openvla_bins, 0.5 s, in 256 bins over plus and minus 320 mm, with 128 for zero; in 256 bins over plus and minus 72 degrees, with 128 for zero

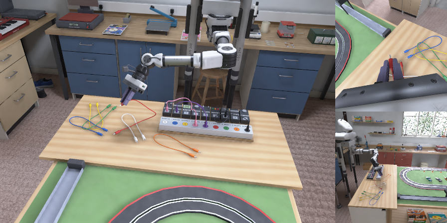R -203 -46 1240, -51 86 2, -69 -43 58, 12. Base. Camera 890, 2 -81 -58

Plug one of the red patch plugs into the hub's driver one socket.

136 78 107 131 129 125 0 128 128 128
